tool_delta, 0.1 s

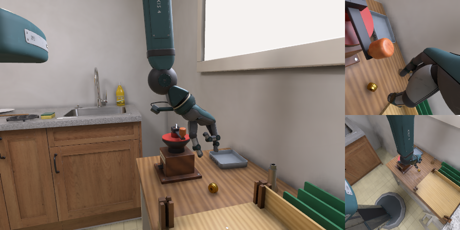R 100 209 546, 19 95 -26, 83 -1 56, 28, tips 15 17 124, 15 77 125, 6 43 74. Base. Camera 1189, 0 19 98, 100 1 0

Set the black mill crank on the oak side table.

R506503447500508505499t500500500i500500500m500500499
